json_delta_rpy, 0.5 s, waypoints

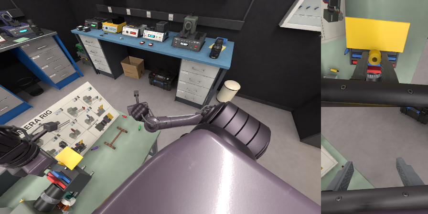R 521 -268 144, 70 -32 -64, -43 -90 -3, 76. L 435 150 238, -1 4 -100, -96 -30 0, 21. Base. Camera 108 -56 679, 43 -45 -78, -72 -69 0

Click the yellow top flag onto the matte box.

{"right": {"position": {"x": -0.2, "y": 0.5, "z": 0.1}}, "left": {"position": {"x": -3.3, "y": 1.2, "z": -17.4}, "rotation": {"roll": -0.1, "pitch": 0.1, "yaw": -0.1}, "grip": 0.00}, "base": {"forward": -0.1, "left": -0.2, "turn_left": 0.0}}
